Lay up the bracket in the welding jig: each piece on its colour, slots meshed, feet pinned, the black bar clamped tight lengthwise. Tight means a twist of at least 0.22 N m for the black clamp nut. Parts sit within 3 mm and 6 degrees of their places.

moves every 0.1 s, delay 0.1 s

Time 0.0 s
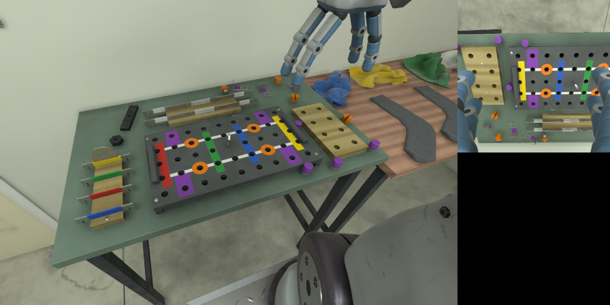C548 R541548341500600499406500465126t518426647i518574647m482574647r482426647e534469249

hold
R505505505500503500500t500504500i500496500m500496500r500504500
R513512512500507500500t500507500i500493500m500493500r500507500
R524521522500513500500t500510500i500490500m500490500r500509500
R533529530500519500500t500510500i500490500m500490500r500510500
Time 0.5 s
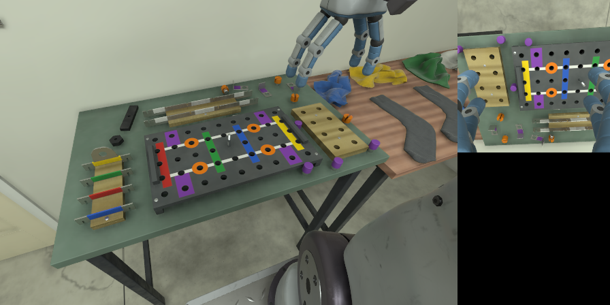C548 R545551345500600499404500472120t518432647i518568647m482568647r482432647e534469252

R539535536500523500500t500508500i500490500m500490500r500510500
R541536538501523499500t500506500i500490500m500490500r500511500
R542537538501523499500t500505500i500489500m500489500r500511500
R542537538501524499500t500506500i500489500m500489500r500511500
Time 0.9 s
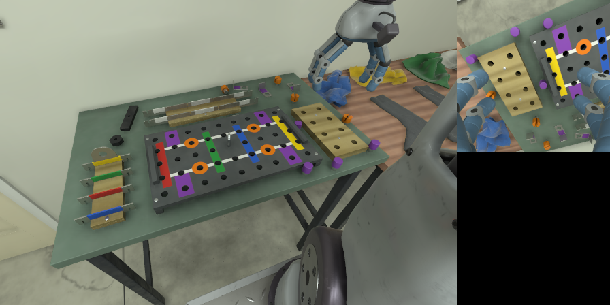C548 R561566360500600499400500504097t518442647i518555647m482555647r482445647e538469272

R542537538501524500500t500507500i500489500m500489500r500511500
R542537539501524500500t500508500i500489500m500489500r500511500
R542537539500524499500t500508500i500489500m500489500r500511500
R541537538500524499500t500508500i500489500m500489500r500511500
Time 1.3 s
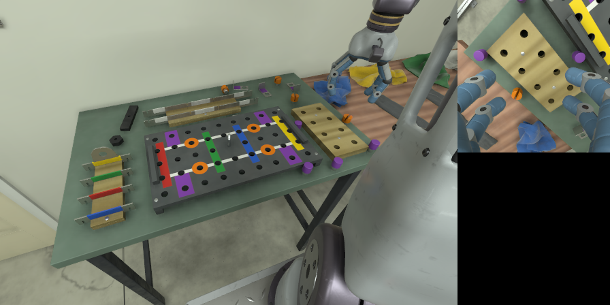C548 R579581376499600499408500539074t518451647i518542647m482542647r482458647e548475295

R540537537501523499500t500508500i500489500m500489500r500511500
R538538535501521499500t500508500i500495500m500495500r500505500
R529535528501517500500t500509500i500495500m500495500r500505500
R519530518501511500500t500510500
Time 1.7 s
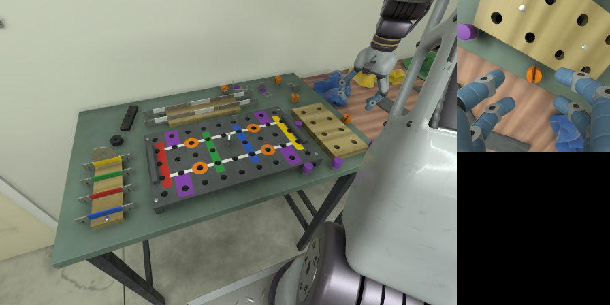C548 R595598391500600499425500566054t518462647i518532647m482532647r482468647e560487315

R510520509501506499500t500504499i500492498m500492498r500508498
Rt500514496i500477493m500477493r500523493
R500501501t500503500i500501500m500501500r500499500
Ri500507502m500507502r500493502
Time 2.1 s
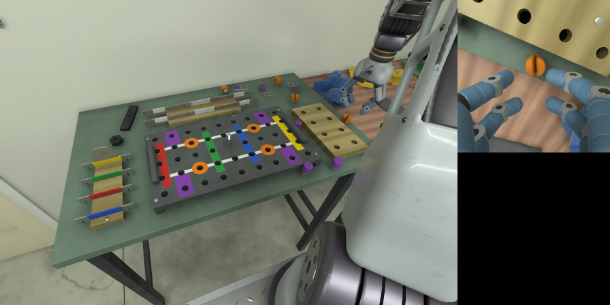C548 R599604395500600500431500572027t518474645i518517644m482517644r482483644e565493321

hold
R500504501
R499512502
R499518503
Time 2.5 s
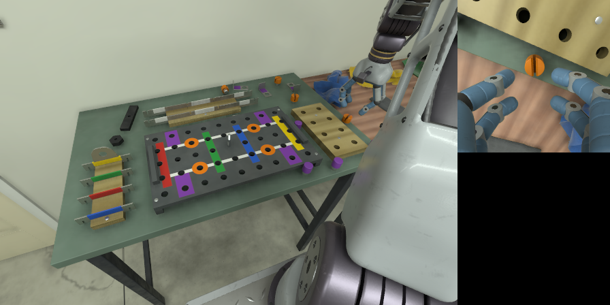C548 R599606395500600500430500572041t518472647i518528647m482528647r482472647e565493322

R499519502
R499517501
R499515500
R500511500
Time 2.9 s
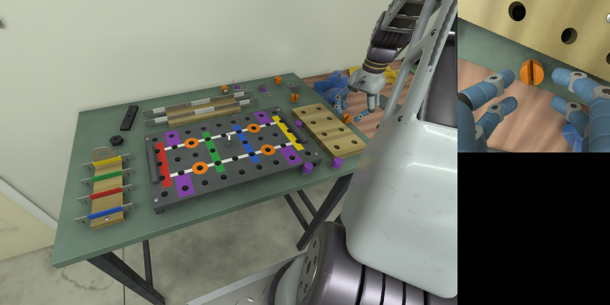C548 R599613396500600500430500572041t518472647i518528647m482528647r482472647e566496325

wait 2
R500500500t500501500i500499500m500499500r500501500
Rt500504500i500496500m500496500r500504500
Rt500508500i500492500m500492500r500508500
Rt500505500i500495500m500495500r500506500
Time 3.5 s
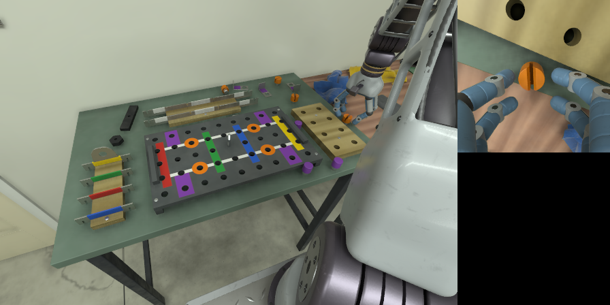C548 R599615396500600500430500572038t518473647i518527647m482527647r482473647e567497326

Rt500505500i500494500m500494500r500506500
Ri500497500m500497500r500503500
Rt500505498i500494498m500494498r500506498
Rt500508497i500489496m500490496r500510496
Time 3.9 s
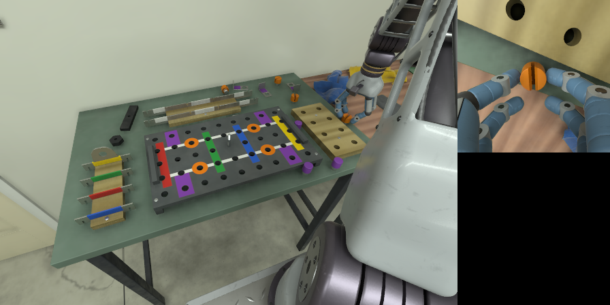C548 R599615396500600500430500572026t518479647i518521647m482520647r482480647e567497326

hold
R500494500i500489497m500494498r500506498
R500486500
R500477500
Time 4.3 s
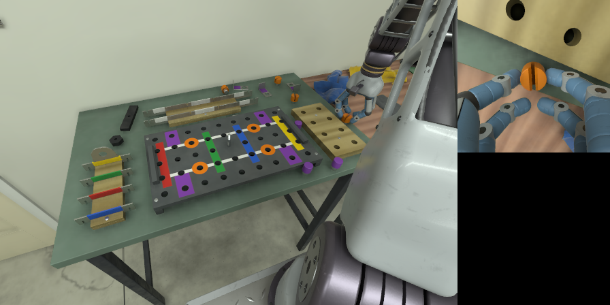C548 R599615396500600500430500572024t518480646i518520646m482511643r482489643e567497326

R500470500
R488469493500502500500
R469473483500505500500
R454482475500507500500
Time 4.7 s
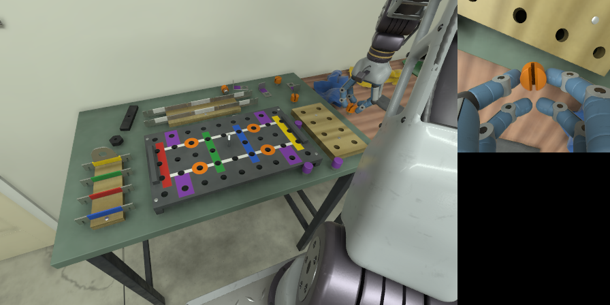C548 R597604395500600500431500573024t518480646i518520647m482510643r482490643e564492321

R449491470500509501500
R446497469500510501500
R445499469499510501500
R445500469499509501500
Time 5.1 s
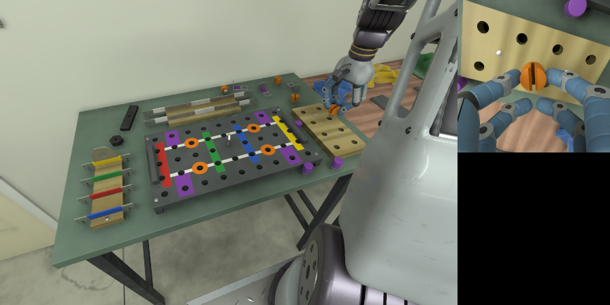C548 R576599383500600501441500581024t518480646i518520647m482510643r482490643e552481309

R446500468500509500500
R445500468500510500500
R445500469499510501500
R447502470499509501500
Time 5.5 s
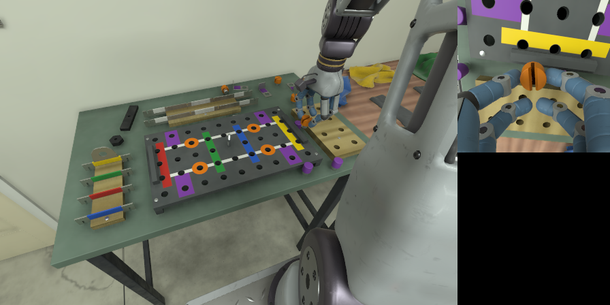C548 R552599369501600501453500588023t518480646i518520647m482510643r482490643e541475297

R449505471500509501500
R460510477500507501500
R474515485500504501500
R487514493499502501500
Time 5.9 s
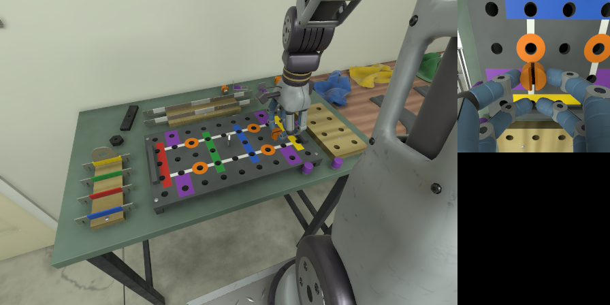C548 R532601357501600500464500593023t518480646i518520647m482510643r482490643e534472289

hold
R499501500
hold
hold
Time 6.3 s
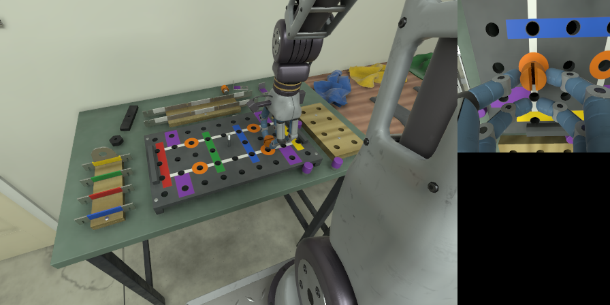C548 R528605355500600500466500594023t518480646i518520647m482510643r482490643e533473291

R501501500501501501500
R501504500503502501500
R501506500503502500500
R501506500502501500500
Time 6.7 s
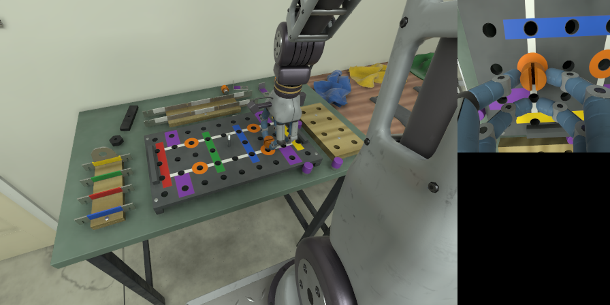C548 R529606355499600502468498595023t518480646i518520647m482510643r482490643e534473291

R501506500
R500507500
R500508500
R500509500
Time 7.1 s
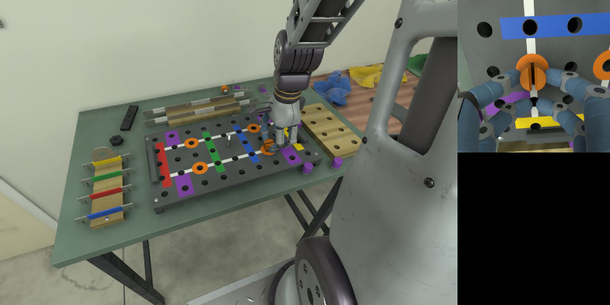C548 R529609355499600503468497595023t518480646i518519647m482510643r482490643e533473292

R500506500
R500503500
hold
hold
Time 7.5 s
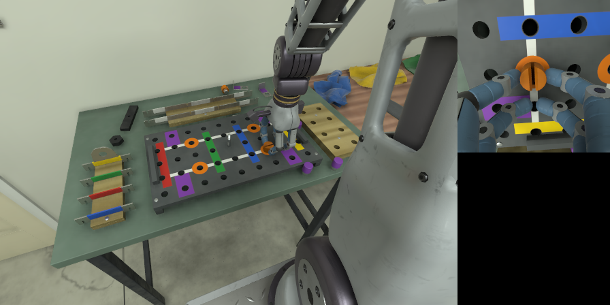C548 R529611355499600503468497595023t518480646i518520647m482510643r482490643e533474295

hold
Rt500503499i500495498
R500499500t500499500i500500501
Ri500501500m500501500r500499500
hold
Rt500499500i500501499m500502500r500498500
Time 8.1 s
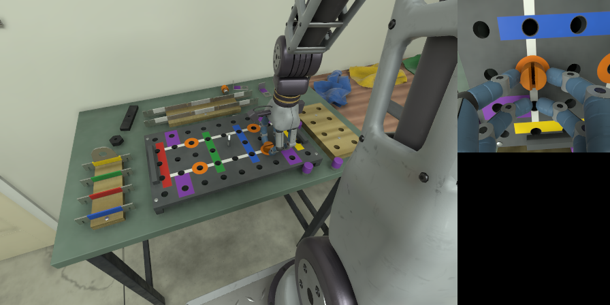C548 R529611355499600503468497595026t518479646i518521647m482510643r482490643e533474295

Rt500498500m500503500r500497500
Rt500495500i500505500m500507501r500493501
Rt500495500i500505500m500511502r500488502
Rt500497500m500511503r500488503
Rm500509502r500491502
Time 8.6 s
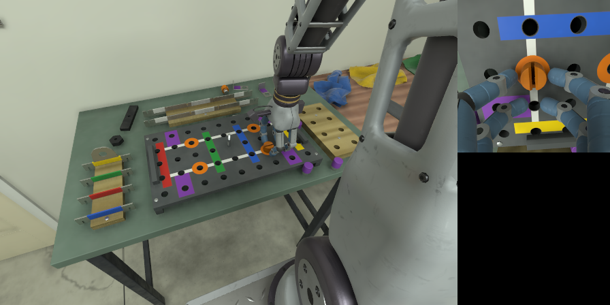C548 R529611355499600503468497595035t518474646i518525647m482517644r482483644e533474294

hold
Rm500503501r500497501
hold
hold
R500488500t500498500i500502500m500502500r500498500
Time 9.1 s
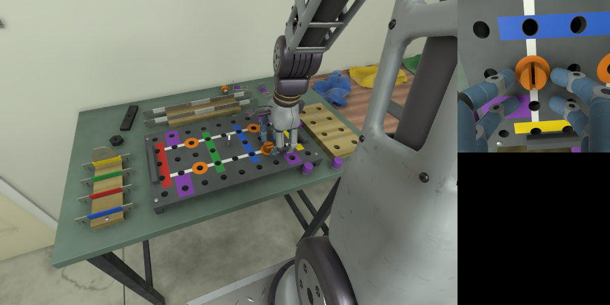C548 R529611355499600503468497595037t518473646i518527647m482526646r482474646e533474294

R501477503500499500500
R509474519500491499500
R517480538499481499500
R523488551499475499500
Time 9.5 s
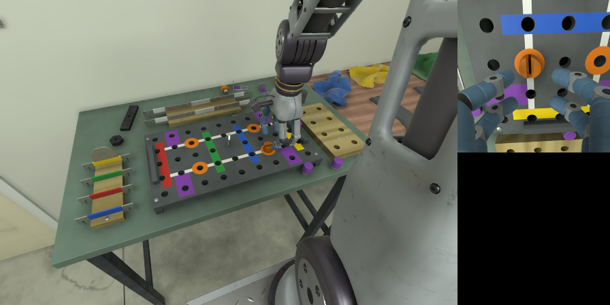C548 R530603358500600503463497593041t518471647i518528647m482528647r482472647e534473291

R526495556499472499500
R528499559500471499500
R528499559500471499500
R527499559500471499500
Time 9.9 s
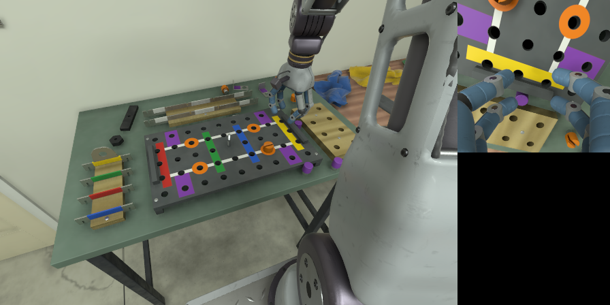C548 R541600381499600502430498572041t518471647i518529647m482528647r482472647e538479306

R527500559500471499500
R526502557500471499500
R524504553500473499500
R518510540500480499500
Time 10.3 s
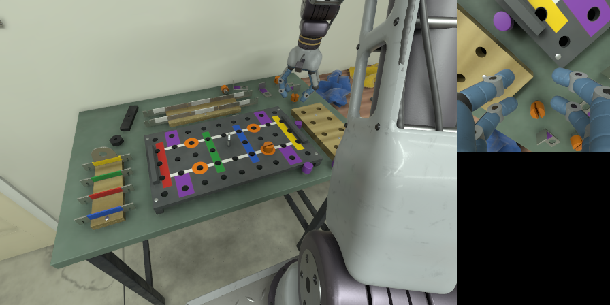C548 R552600406500600500407499536041t518471647i518529647m482528647r482472647e544490325

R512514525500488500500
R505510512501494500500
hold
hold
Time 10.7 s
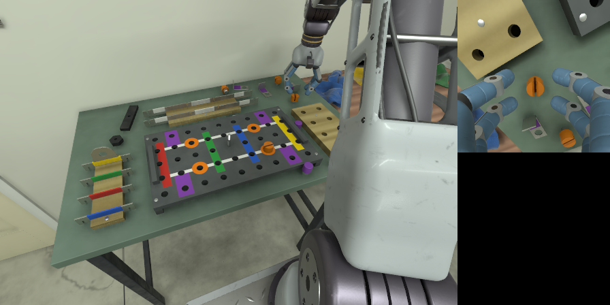C548 R558604419500600499401500516041t518471647i518529647m482528647r482472647e547500335

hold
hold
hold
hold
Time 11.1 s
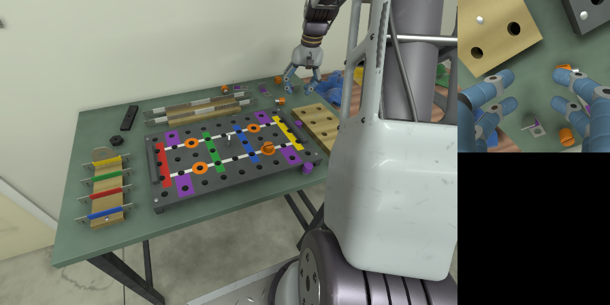C548 R558604419500600500401500515041t518471647i518529647m482528647r482472647e547500335

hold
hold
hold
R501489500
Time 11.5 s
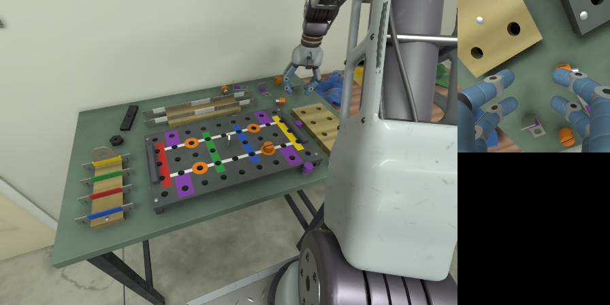C548 R558604419500600500401500515041t518471647i518529647m482528647r482472647e547500335

R500477501500501500500
R497471509500504500500
R492476521499507500500
R486490539499513500500
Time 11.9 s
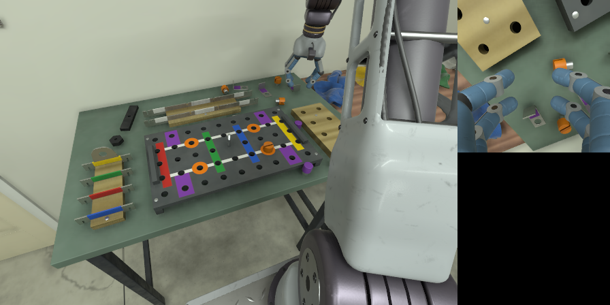C548 R557596420500600501402500518041t518471647i518529647m482528647r482472647e546498333

R481505552500519500500
R479516555500520500500
R481518552501518500500
R485521540501514500500
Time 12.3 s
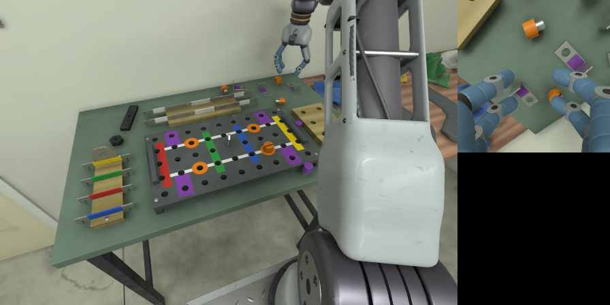C548 R550596440500600499409500541041t518471647i518529647m482528647r482472647e543515348

R490522526501509500500
R495514513501505500500
R498506505
hold
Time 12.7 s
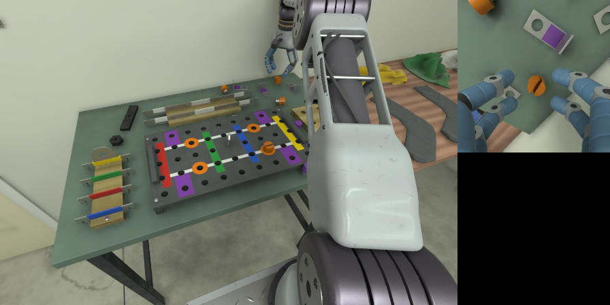C548 R545604452500600500416501554041t518471647i518529647m482528647r482472647e541533358

hold
R500509501
R499518501
R499523501
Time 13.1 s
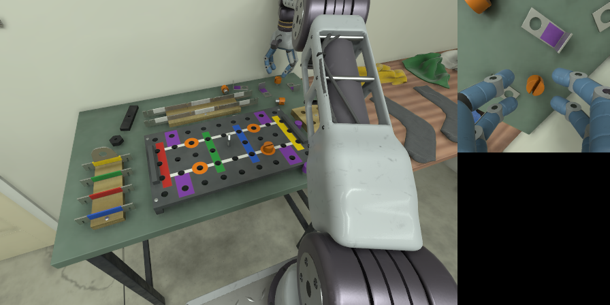C548 R545605452500600500416500554041t518471647i518529647m482528647r482472647e541534358

R499520500500499500500
R500517501
R500513500
R500508500
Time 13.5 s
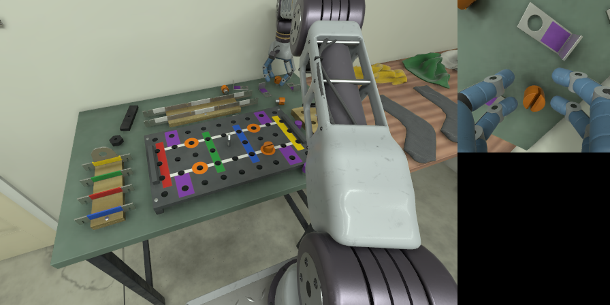C548 R545614453500600500416500554041t518471647i518529647m482528647r482472647e541536359

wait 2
Rt500502500i500498500m500498500r500502500
Rt500505500i500494500m500495500r500505500
Rt500508500i500491500m500492500r500508500
Rt500507500i500495500m500495500r500505500
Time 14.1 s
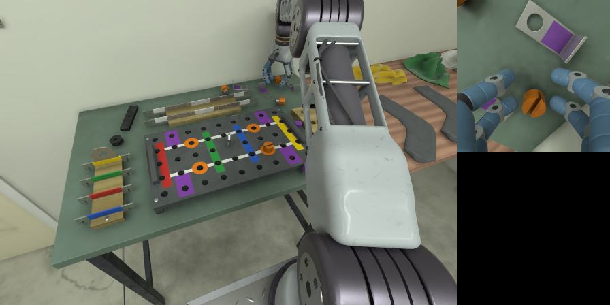C548 R545616453500600500416500554037t518473646i518527647m482526647r482474647e541537359

Rt500505500i500495500m500495500r500505500
Rt500502500i500498500m500498500r500502500
Rt500503499i500494498m500494498r500506498
Rt500505498i500490497m500490497r500510497
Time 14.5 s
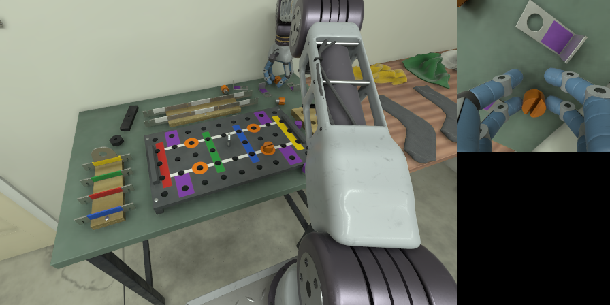C548 R545616453500600500416500554023t518481646i518520647m482521647r482479647e541537359

Rt500505498i500491497m500490497r500510497
hold
Ri500498499
hold
hold
Rr500509497
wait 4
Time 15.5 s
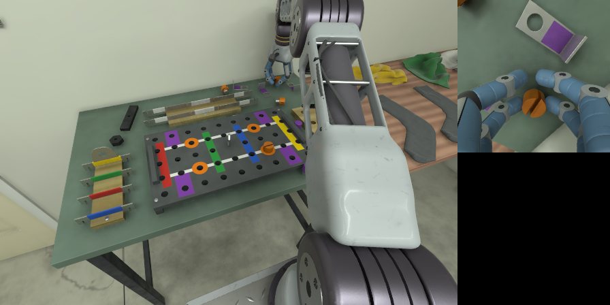C548 R545616453500600500416500554008t518486644i518510643m482520646r482480646e541537359

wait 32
R500499500
R500492500
R500483499
R498476497
R494474493
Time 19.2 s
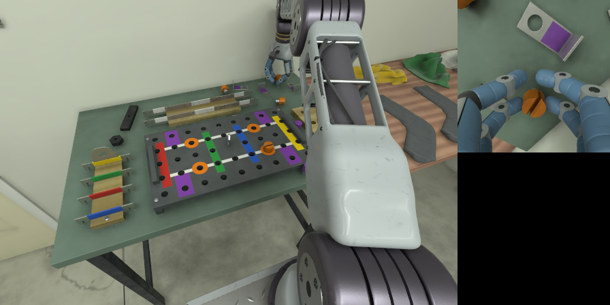C548 R545613452500600500416500554008t518486644i518510643m482520646r482480646e541536359

R482479480500501500500
R471487466500502500500
R464492457500502500500
R461496454499502500500
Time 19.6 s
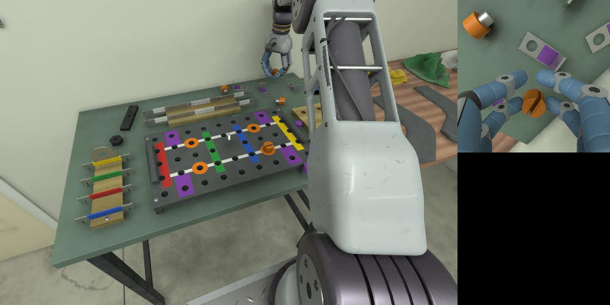C548 R538605444500600500416500555008t518486644i518510643m482520646r482480646e537521352

R460497453499502501500
R460497453500502501500
R461496452500502500500
R460497452499502500500
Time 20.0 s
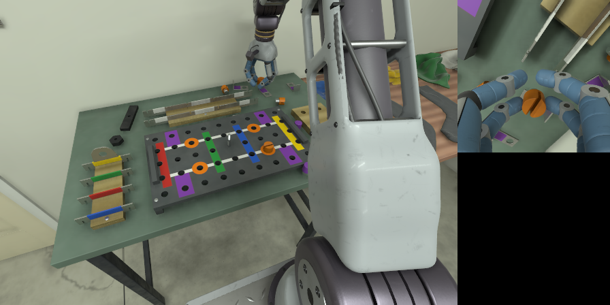C548 R521603424500600501418500557008t518486644i518510643m482520646r482480646e529502338

R460498453499502500500
R460497453
R460497453500502500500
R460497453
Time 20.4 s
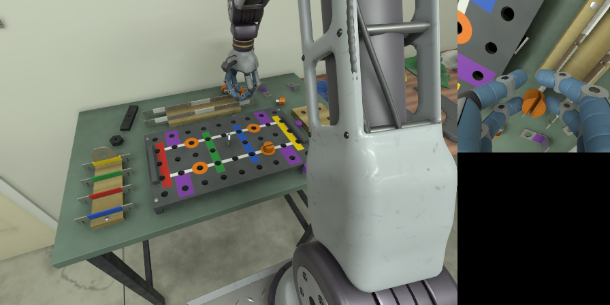C548 R504602404501600500419500559008t518486644i518510643m482520646r482480646e522491324

R460497453499502501500
R460497452499502501500
R460497453499502500500
R460497453499502500500
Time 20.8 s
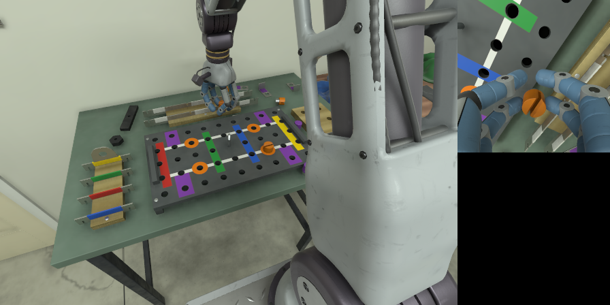C548 R487601383500600501421500562008t518486644i518510643m482520646r482480646e516483311

R462499454500502501500
R464502456500502501500
R472508466
R481513479499501500500
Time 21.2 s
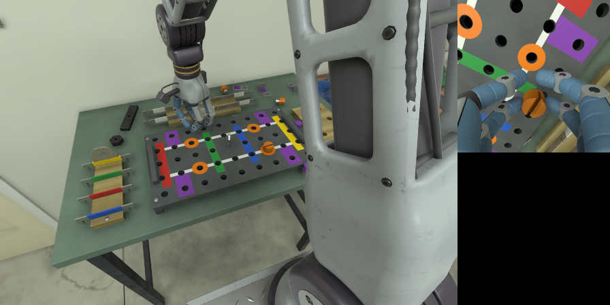C548 R471601363500600501423500564008t518486644i518510643m482520646r482480646e511479301

R491511490
hold
hold
hold
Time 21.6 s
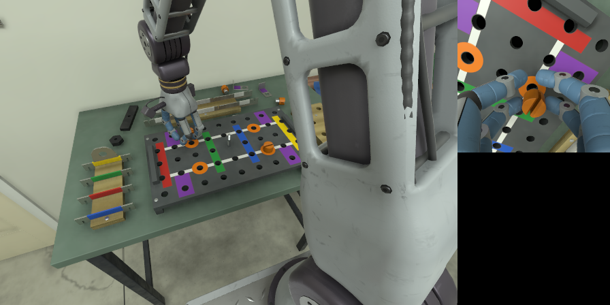C548 R466605358500600500424500565008t518486644i518510643m482520646r482480646e507480300

R501502499
R501505499
R501506499
R501506500
